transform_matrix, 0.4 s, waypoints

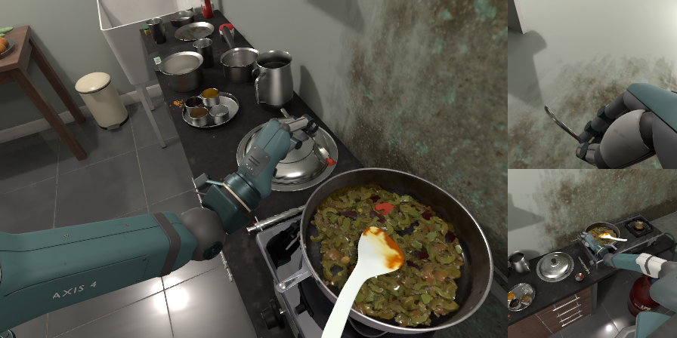R 386 654 249, 39 85 -35, 22 28 93, 0, tips 15 40 123, 21 53 125, 4 52 123. Camera 482 286 589, -32 58 -74, 92 38 -10
matrix: -0.892 0.223 0.394 0.386 0.445 0.280 0.850 0.654 0.079 0.934 -0.349 0.249; gripper: 0.000; thumb: 0.015 0.040 0.123; index: 0.021 0.053 0.125; middle: 0.004 0.052 0.123

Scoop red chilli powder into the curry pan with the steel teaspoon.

matrix: -0.843 0.370 0.390 0.462 0.487 0.217 0.846 0.653 0.228 0.903 -0.363 0.254; thumb: 0.014 0.051 0.119; index: 0.020 0.043 0.121; middle: 0.005 0.047 0.121
